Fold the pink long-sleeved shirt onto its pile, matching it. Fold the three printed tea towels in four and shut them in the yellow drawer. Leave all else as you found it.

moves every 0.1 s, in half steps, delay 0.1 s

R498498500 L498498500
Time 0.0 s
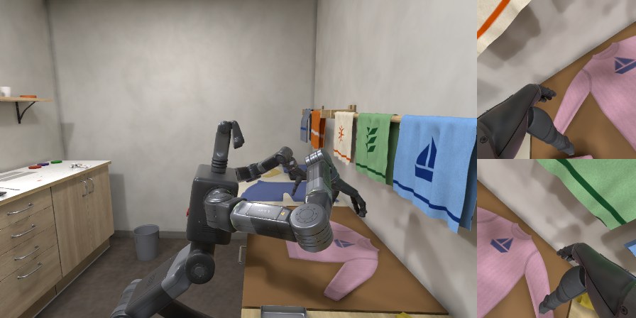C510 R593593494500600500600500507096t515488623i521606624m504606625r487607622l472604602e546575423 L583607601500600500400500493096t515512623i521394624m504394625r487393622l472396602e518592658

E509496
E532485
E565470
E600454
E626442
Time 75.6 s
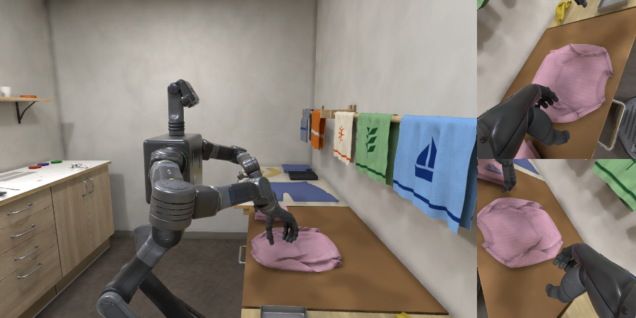C510 R533608476500600500585500552042t515518624i521576626m504576625r487576622l472578609e463551403 L530618565491599507422489561066t515492625i521411626m504411625r488413622l472410609e498565654

L580494527492528494500t500499500i500504500m500504500r500502500l500502500
L580492525492528492500t500498500i500501500m500501500
L580492525492528492500t500492500i500503500m500502500r500502500l500502500
L578494525492530492500t500499500i500503500m500503500r500502500
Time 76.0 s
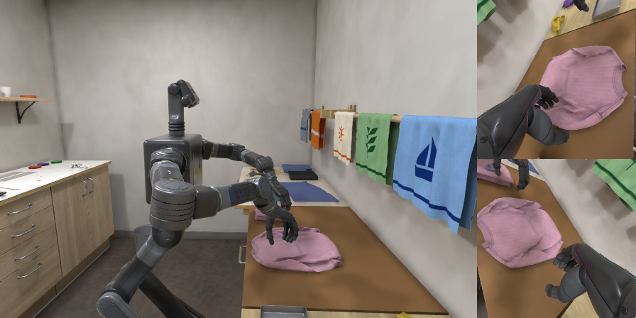C510 R533608476500600500585500552042t515518624i521576626m504576625r487576622l472578609e462551403 L545617570495600503434495575061t515490624i521414626m504414625r488414622l472413609e496561657

L578494523492530494500t500497500i500502500m500502500r500503500l500502500
L580494523492530492500t500502500i500501500m500502500r500502500
L579494521494528492500t500498500r500502500l500502500
L579496521494528492500t500494500i500503500m500502500
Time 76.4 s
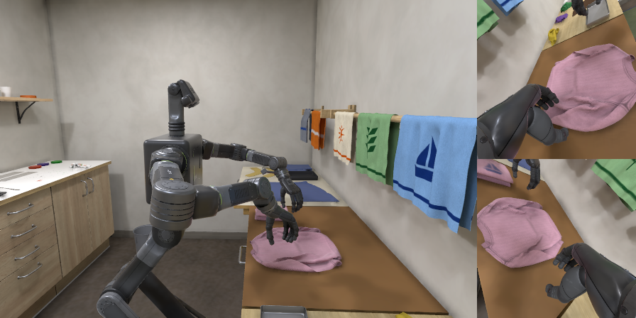C510 R533608476500600500585500552042t515518624i521576626m504576625r487576622l472578609e462551403 L560616574499600498450502587056t515487624i521416626m504416625r488417622l472415609e498561655

L573498520494528494500t500499500i500504500m500503500r500502500
L565498518494524494500t500497500i500502500m500502500l500501500
L555498515496520494500t500503500i500502500m500502500e530506466
L543498511496516496500t500502500
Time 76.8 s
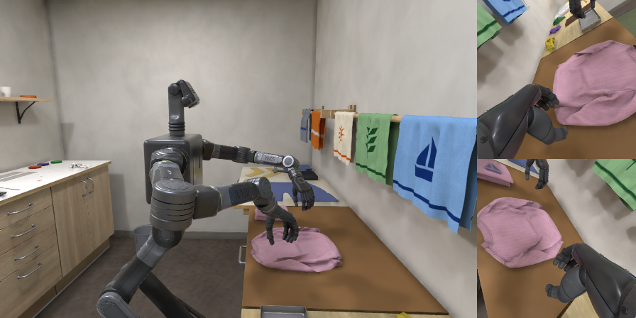C510 R533608476500600500585500552042t515518624i521576626m504576625r487576622l472578609e463551403 L574616578502600493465507594050t515484624i521419626m504419625r488419622l472417609e503564649

L529496508498512496500
hold
hold
hold
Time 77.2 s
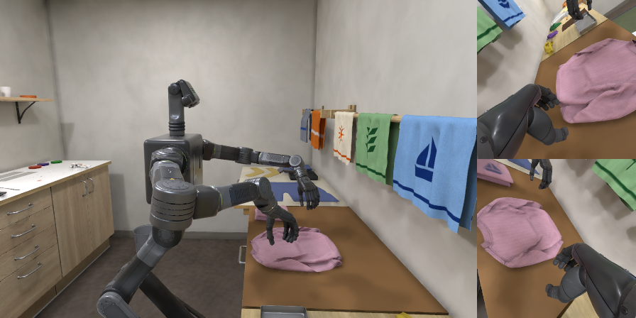C510 R533608476500600500585500552042t515518624i521576626m504576625r487576622l472578609e463551403 L579616579503600492472509596051t515486624i521420626m504420625r488419622l472417609e507564644

hold
hold
B504501500
B515505500
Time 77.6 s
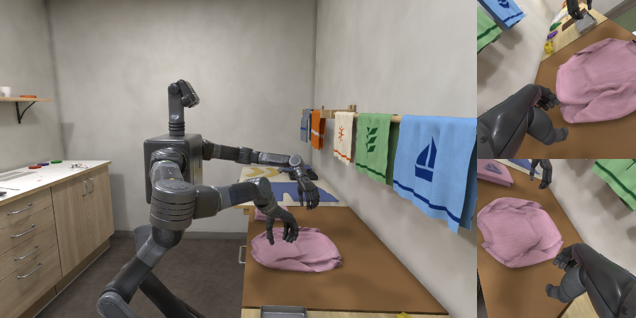C510 R533608476500600500585500552042t515518624i521576626m504576625r487576622l472578609e463551403 L579615579503600492472509596051t515486624i521420626m504420625r488419622l472417609e507564644

B528509500
B535511499
B533510499
B521507500
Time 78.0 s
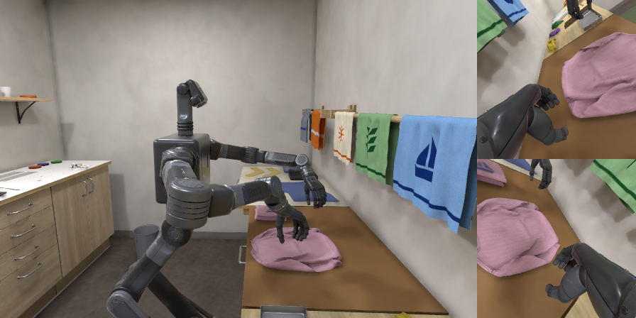C510 R545608479500600500585500552042t515518624i521576626m504576625r487576622l472578609e472551406 L591616582503600492472509596051t515486624i521420626m504420625r488419622l472417609e517564647

L492494498500500500500
hold
hold
hold
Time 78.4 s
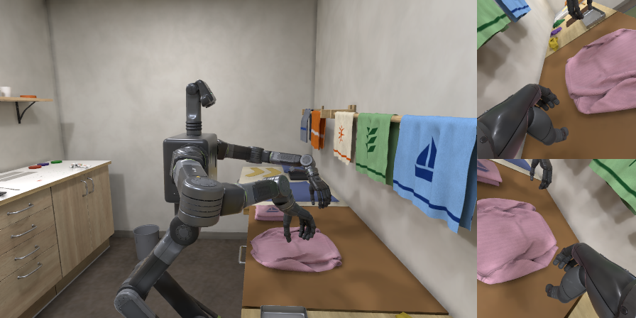C510 R547608480500600500585500552042t515518624i521576626m504576625r487576622l472578609e477551407 L593615583503600492472509596051t515486624i521420626m504420625r488419622l472417609e522564649

hold
hold
hold
hold
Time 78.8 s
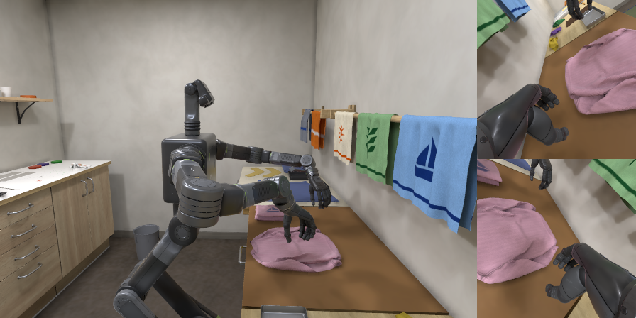C510 R548609480500600500585501552042t515518624i521576626m504576625r487576622l472578609e477551407 L595616582503600492472509596051t515486624i521420626m504420625r488419622l472417609e522565648

L494494500
hold
hold
hold
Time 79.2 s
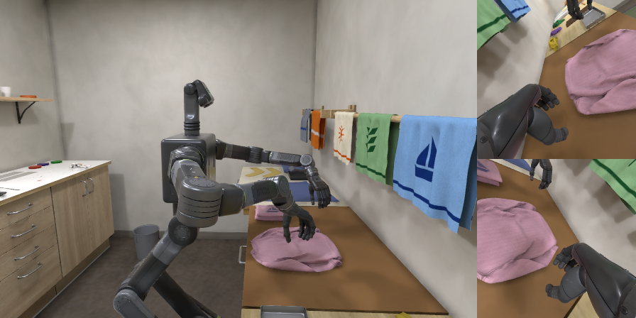C510 R548608480500600500585500552042t515518624i521576626m504576625r487576622l472578609e477551407 L594615582503600492472509596051t515486624i521420626m504420625r488419622l472417609e522564648

R498498504502500502500
R495498512506502504500
R491496523514504505500
R486494535523506509500
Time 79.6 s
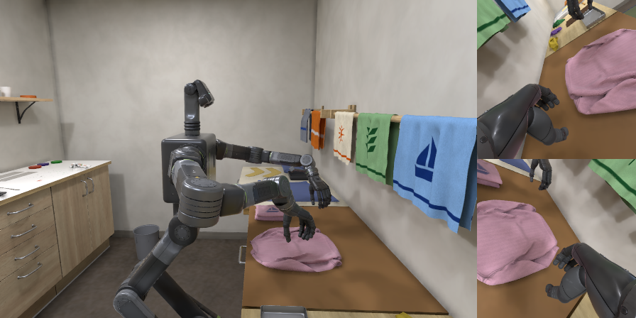C510 R548608481498600502586500551042t515518624i521576626m504576625r487576622l472578609e477551407 L594616582503600492472509596051t515486624i521420626m504420625r488419622l472417609e522564648

R483490547531510514500
R481486557537512520500
R482480567545514523500
R480474575552518529500
